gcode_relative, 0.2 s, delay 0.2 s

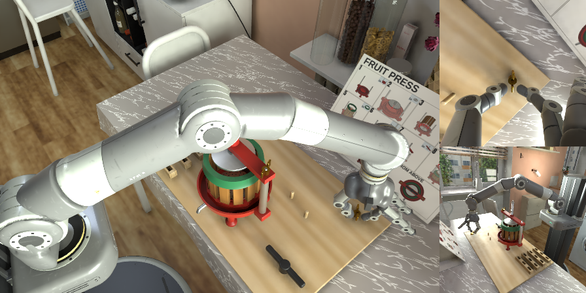R 770 -182 43, 5 -4 -100, 75 -66 7, 18, tips 0 -23 176, 30 121 161, 0 18 178, -30 124 157. Camera 265 -472 899, 24 60 -76, 90 -42 -5

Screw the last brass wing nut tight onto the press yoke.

G91 G1 X0.2 Y-0.1 Z-0.9 A0.0 B0.0 C0.0 S2.1
M100 (thumb) 0.0 1.1 0.1
M100 (middle) 0.0 -3.4 0.1
